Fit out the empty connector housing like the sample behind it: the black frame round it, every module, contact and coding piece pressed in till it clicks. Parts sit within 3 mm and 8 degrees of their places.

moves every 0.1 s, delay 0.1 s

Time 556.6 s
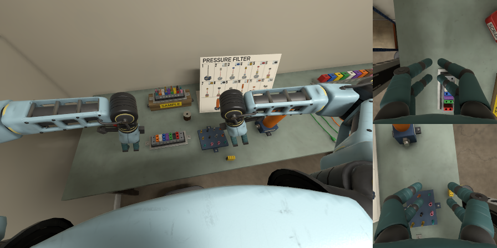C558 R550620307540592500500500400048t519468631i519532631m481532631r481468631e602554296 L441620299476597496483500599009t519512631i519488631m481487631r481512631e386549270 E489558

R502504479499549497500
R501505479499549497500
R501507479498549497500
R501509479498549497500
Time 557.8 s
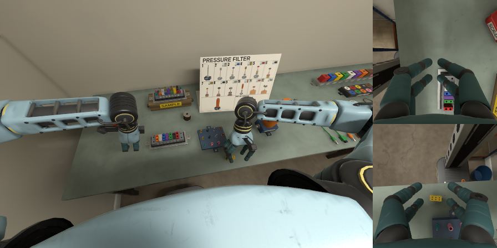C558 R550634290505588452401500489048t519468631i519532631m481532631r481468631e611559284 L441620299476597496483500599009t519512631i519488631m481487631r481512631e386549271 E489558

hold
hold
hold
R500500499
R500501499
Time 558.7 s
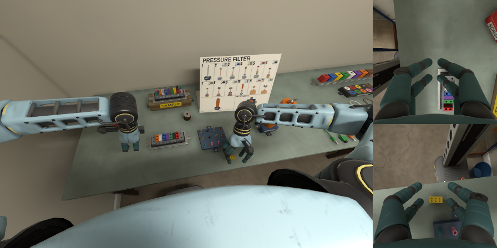C558 R549639290503588452400500494048t519468631i519532631m481532631r481468631e611560284 L441620299476597496483500599009t519512631i519488631m481487631r481512631e386549271 E489558

R499517499
R499513499
R500509499
R500506499t500505500i500495500m500495500r500505500
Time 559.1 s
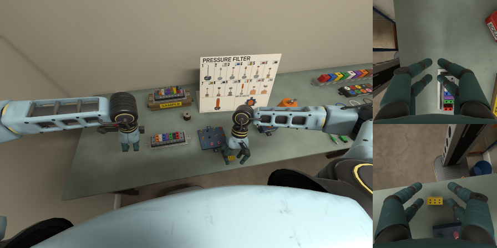C558 R549643290502588452400500495048t519468631i519532631m481532631r481468631e610561285 L441620299476597496483500599009t519512631i519488631m481487631r481512631e386549270 E489558

R500503499501500500500m500490500
Rt500506500i500495500m500495500r500505500
Rt500506500i500495500m500495500r500506500
Ri500494500m500496500r500506500
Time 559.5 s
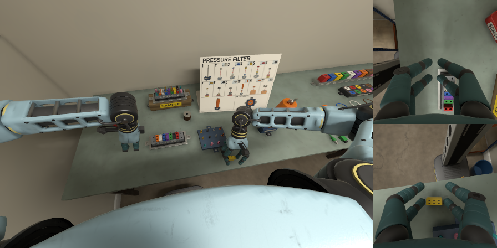C558 R549644290502588452400500495038t519474631i519527631m481526631r481473631e609562285 L441620299476597496483500599009t519512631i519488631m481487631r481512631e386549271 E489558

Rt500504499i500494499m500494499r500506499
Rt500510496i500483494m500482494r500517494
Rt500501500i500499500m500497500r500503500
R499498499t500498501m500497500r500503500
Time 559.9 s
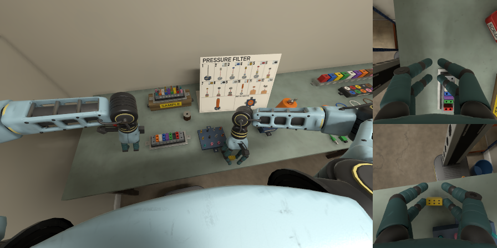C558 R549644290502588452400500495017t519483629i519516629m481524631r481476631e609562285 L441620299476597496483500599009t519512631i519488631m481487631r481512631e386549271 E489558

R499486499
R498472500500497500500m500496500r500505499e503489499
R494462502500486500500m500495499
R488459504500473500500r500506498
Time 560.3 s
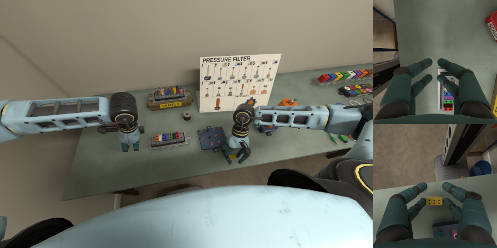C558 R549638290504588453400500491027t519478631i519522631m481525632r481475632e610560285 L441620299475597496483500599009t519512631i519488631m481487631r481512631e386549271 E489558

R483465507499461500500m500494499
R480474509499455500500r500507498
R479482511499452499500m500493499
R479488511500451499500
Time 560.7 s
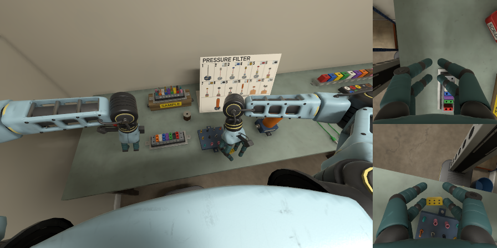C558 R544629293522588457411500454028t519478631i519522631m481525632r481476631e604559293 L441620299475597496483500599009t519512631i519488631m481487631r481512631e386549271 E489558

R478492511500451500500m500492498r500508498e457500535
R478495511500451500500m500491498e458498531
R477497511500452500500e458493528
R477498512500452500500m500491497r500509498e457488525
